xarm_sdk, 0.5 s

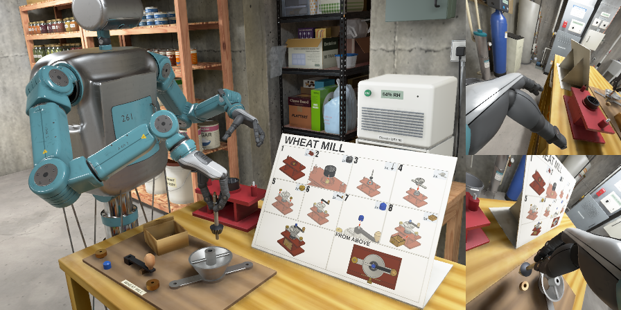R 519 -236 134, 1 -1 -100, 100 4 1, 0, tips 16 40 124, 24 53 125, 6 55 126. L 388 215 167, 4 -82 -57, -99 -12 9, 96, tips 15 12 123, 21 -106 124, 4 -106 125. Base. Camera 1002 -1079 550, -43 85 -29, 90 43 -7
right.set_servo_cartesian([518.7, -236.1, 133.7, 179.7, 0.4, 92.5])
right.set_gripper_position(0)
right.move_thumb(15.6, 40.1, 124.2)
right.move_index(24.3, 52.9, 125.4)
right.move_middle(6.4, 54.9, 125.5)
left.set_servo_cartesian([388.2, 215.0, 166.8, 170.6, -54.9, -75.6])
left.set_gripper_position(850)
left.move_thumb(15.1, 11.9, 123.1)
left.move_index(21.2, -105.6, 124.3)
left.move_middle(4.1, -106.2, 125.3)
base.move(0.0, 0.0, 0.0)

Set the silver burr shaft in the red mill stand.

right.set_servo_cartesian([490.6, -137.2, 192.5, 179.6, 0.9, 85.0])
right.move_thumb(16.6, 54.1, 118.2)
right.move_index(22.3, 45.9, 122.3)
right.move_middle(5.4, 46.9, 121.5)
left.set_servo_cartesian([388.0, 215.3, 166.9, 170.6, -54.9, -75.6])
